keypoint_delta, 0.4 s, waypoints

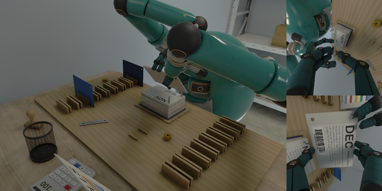R 82 318 728, -53 64 -56, -46 -77 -44, 99, tips 0 -58 146, 12 58 147, -12 58 147. L 101 275 648, 6 66 75, -53 66 -54, 13, tips 0 16 145, 12 -15 147, -12 -14 147. Base. Camera 512, 1 48 88, 100 -2 0

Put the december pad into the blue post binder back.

R478498516541512544528579528t500521500i500484501m500484501 L543485507480545437511535475t500515500i500485500m500485500
